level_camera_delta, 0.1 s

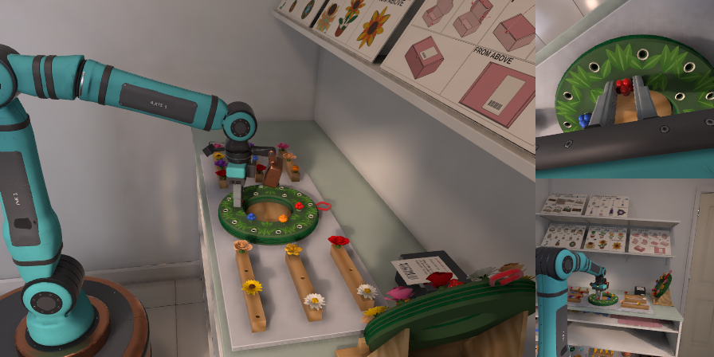R -54 600 1026, 0 100 0, 9 0 100, 23. Base. Camera 1499, 2 46 89, 100 -4 0

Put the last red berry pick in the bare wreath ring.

R500503500500500500494
